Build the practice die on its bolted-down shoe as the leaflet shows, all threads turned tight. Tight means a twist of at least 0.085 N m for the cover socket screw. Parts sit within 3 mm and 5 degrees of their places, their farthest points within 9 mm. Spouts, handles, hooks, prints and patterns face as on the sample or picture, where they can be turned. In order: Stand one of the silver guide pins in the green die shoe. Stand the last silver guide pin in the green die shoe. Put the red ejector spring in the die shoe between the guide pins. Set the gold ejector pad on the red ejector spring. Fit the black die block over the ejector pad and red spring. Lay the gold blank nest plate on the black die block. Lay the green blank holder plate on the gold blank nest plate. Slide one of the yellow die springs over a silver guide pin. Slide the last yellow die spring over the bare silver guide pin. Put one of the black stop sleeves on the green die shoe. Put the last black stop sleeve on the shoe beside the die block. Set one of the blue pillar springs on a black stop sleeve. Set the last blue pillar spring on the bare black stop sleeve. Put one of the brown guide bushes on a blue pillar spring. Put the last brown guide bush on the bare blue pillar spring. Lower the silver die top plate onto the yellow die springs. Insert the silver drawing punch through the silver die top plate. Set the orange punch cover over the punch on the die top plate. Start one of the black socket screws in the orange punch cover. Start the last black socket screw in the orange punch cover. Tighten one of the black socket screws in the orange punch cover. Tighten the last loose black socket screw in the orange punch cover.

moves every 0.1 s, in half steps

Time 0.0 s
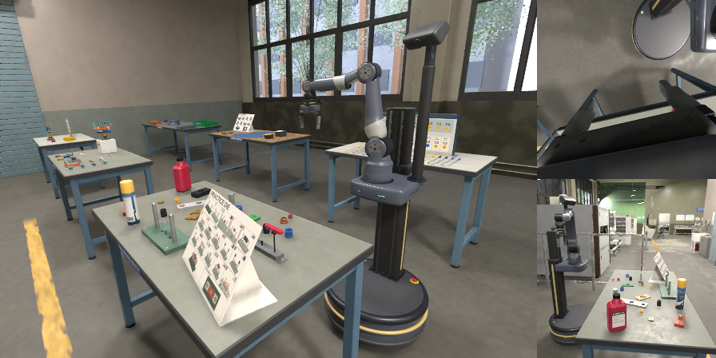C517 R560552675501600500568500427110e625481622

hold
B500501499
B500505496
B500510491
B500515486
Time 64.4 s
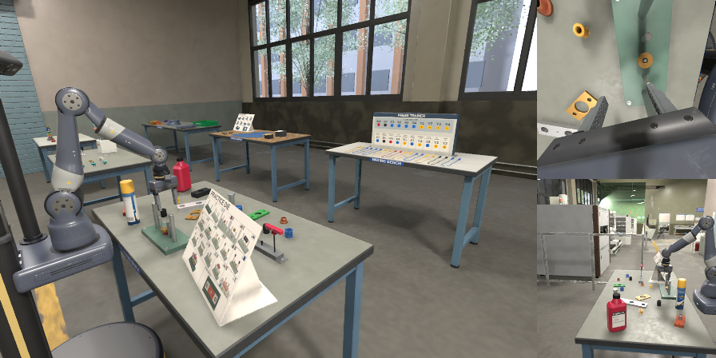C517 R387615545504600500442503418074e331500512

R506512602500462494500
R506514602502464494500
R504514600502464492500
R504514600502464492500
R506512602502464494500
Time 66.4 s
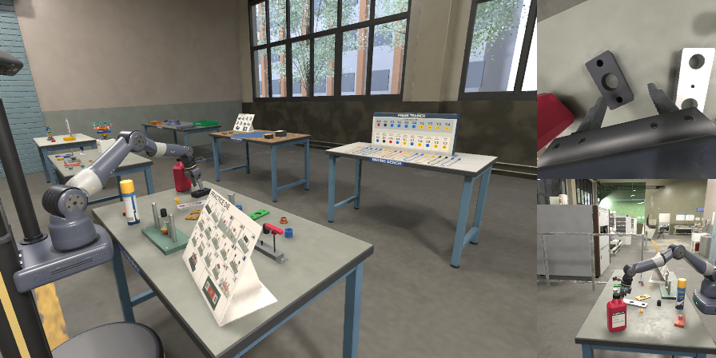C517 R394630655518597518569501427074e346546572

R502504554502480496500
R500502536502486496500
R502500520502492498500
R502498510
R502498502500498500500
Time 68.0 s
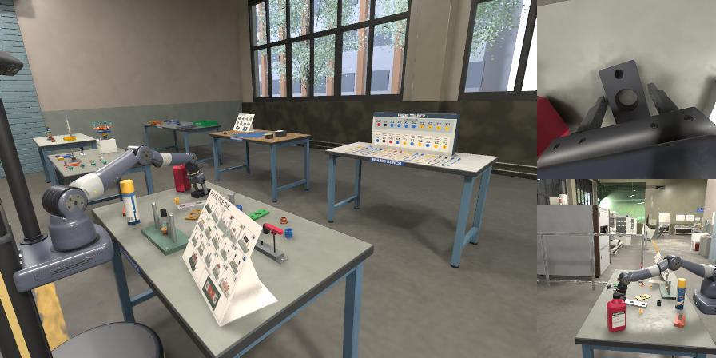C517 R395642664517596521579499438074e348562578

hold
R500498496500500500475
hold
hold
R500498498
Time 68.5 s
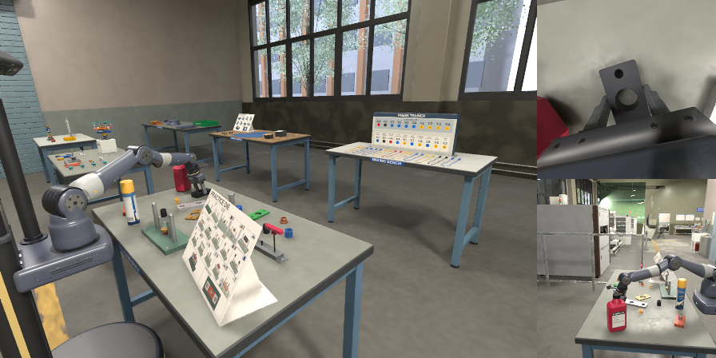C517 R395642664517596521579499438058e348562578

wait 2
R500494498
R500474498
R500448496
R502416492502502500500
R502400478502506500500
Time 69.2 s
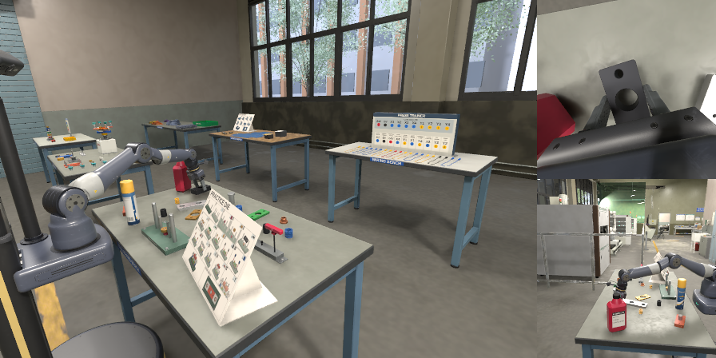C517 R395634663517596520578499438058e347558577

R508424444502520500500
R514456410502532500500
R518476392500536500500
R516476392500538500500
R514478392500538500500
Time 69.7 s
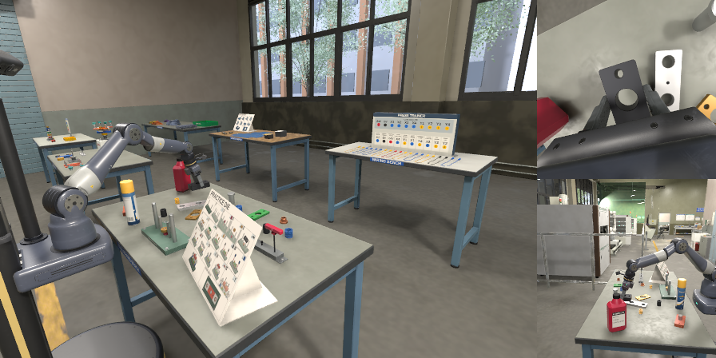C517 R398623641522596516559500419058e346534564

R516480390500538500500
R516480390500538500500
R516478392500538500500
R514478394500538500500
R514480392498538500500
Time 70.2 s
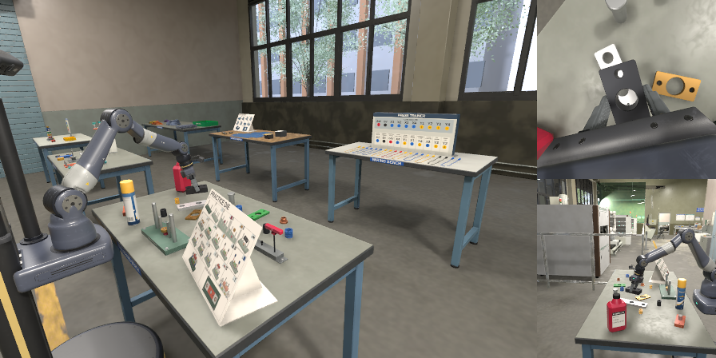C517 R402619612527596507526500403058e344519548

R512480392498538500500
R508480394500538500500
R502480394500538500500
R498480394500536500500
R492480396500536500500
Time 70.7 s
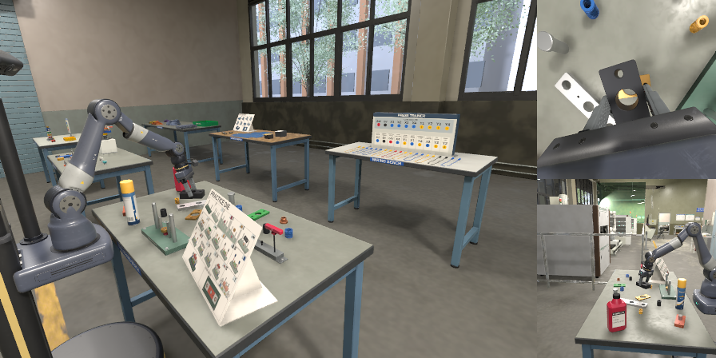C517 R404616583527596497491500400058e341509534

R488480394500538500500
R484480396498538500500
R478480396498538500500
R472482396500538500500
R468480394500538500500
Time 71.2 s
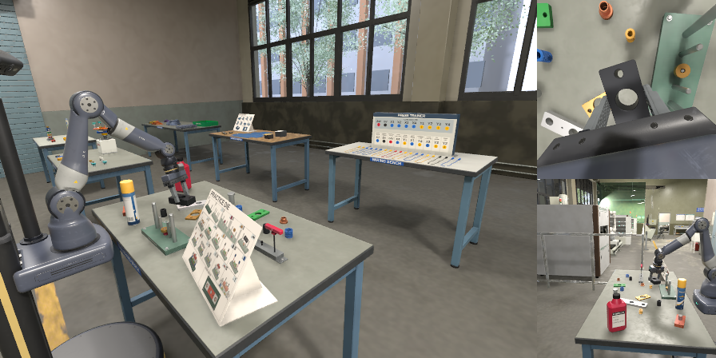C517 R398613555525596488455500410058e333502520

R464480396500538500500
R460482398500538500500
R460484408498534500500
R466490424498528502500
R476502446500520502500
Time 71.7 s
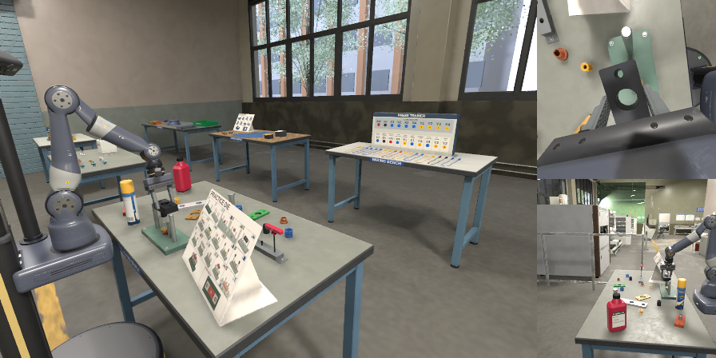C517 R388610529519596481429500430058e322497507

R488514472500510500500
R496514490
R498506498
R498498500
hold
